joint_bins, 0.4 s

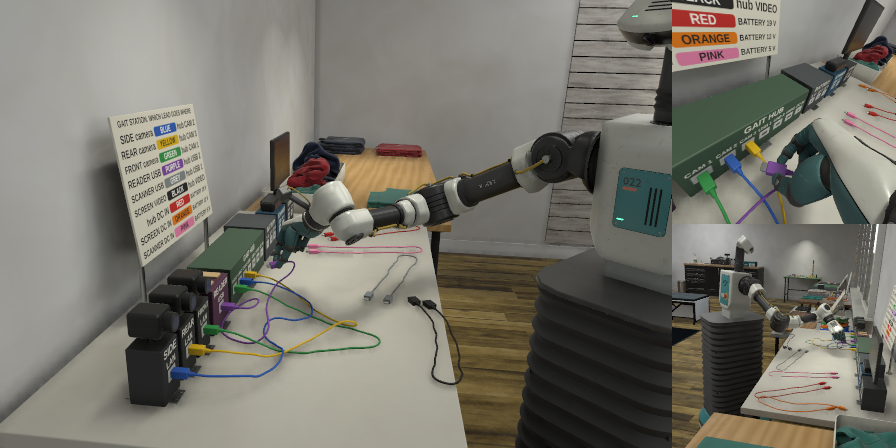R joints 3 62 100 16 -93 124, 416 -638 889, 38 -18 -91, -35 -93 4, 3, tips 14 34 123, 17 60 125, 7 45 62, -10 43 56, -22 42 51. Torso joints 283. Base. Camera 1044 342 1325, -61 -74 -28, -78 63 2

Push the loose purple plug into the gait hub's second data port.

79 171 120 164 152 212 0 129 125 129 128 130 129 128 128 128 128 128 128 128 128 128 128 128 128 128
